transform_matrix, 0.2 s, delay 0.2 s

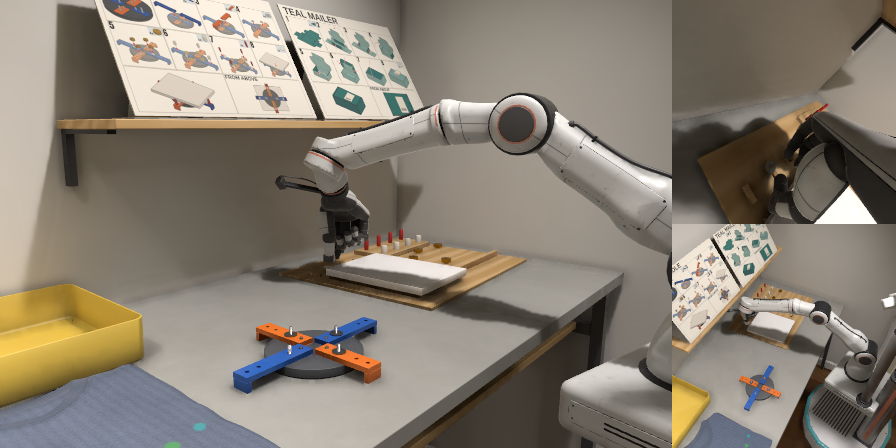R 808 168 32, -1 0 -100, 64 -77 0, 16, tips 25 40 155, 25 93 157, 8 61 105, -14 57 94, -31 56 85. Base. Camera -263 913 358, 81 -56 -18, -57 -82 0
matrix: 0.765 0.644 -0.007 0.808 0.644 -0.765 -0.005 0.168 -0.008 -0.001 -1.000 0.032; gripper: 0.016; thumb: 0.025 0.040 0.155; index: 0.025 0.093 0.157; middle: 0.008 0.061 0.105; ring: -0.014 0.057 0.094; little: -0.031 0.056 0.085
base: 0.000 0.000 0.000

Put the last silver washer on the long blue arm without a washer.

matrix: 0.765 0.644 -0.007 0.819 0.644 -0.765 -0.005 0.177 -0.008 -0.001 -1.000 0.017; little: -0.030 0.056 0.085
